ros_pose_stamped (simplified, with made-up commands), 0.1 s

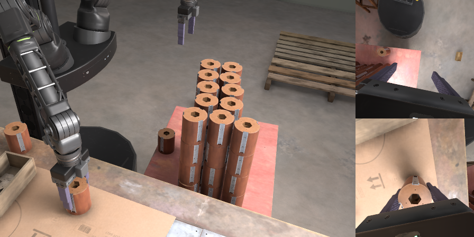R 433 -553 269, 0 0 -100, 0 100 0, 75. L 449 278 424, 0 0 -100, 0 100 0, 110. Camera 938 -1107 1101, -27 74 -61, 93 37 4
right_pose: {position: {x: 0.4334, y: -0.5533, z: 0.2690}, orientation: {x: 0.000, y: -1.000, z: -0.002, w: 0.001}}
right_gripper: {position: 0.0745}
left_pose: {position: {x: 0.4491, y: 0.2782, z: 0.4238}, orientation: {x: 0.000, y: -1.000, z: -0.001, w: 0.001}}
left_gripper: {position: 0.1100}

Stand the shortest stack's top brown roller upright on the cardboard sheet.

right_pose: {position: {x: 0.4333, y: -0.5534, z: 0.2619}, orientation: {x: 0.000, y: -1.000, z: 0.000, w: 0.000}}
right_gripper: {position: 0.0646}
left_pose: {position: {x: 0.4489, y: 0.2784, z: 0.4238}, orientation: {x: 0.000, y: -1.000, z: 0.000, w: 0.001}}
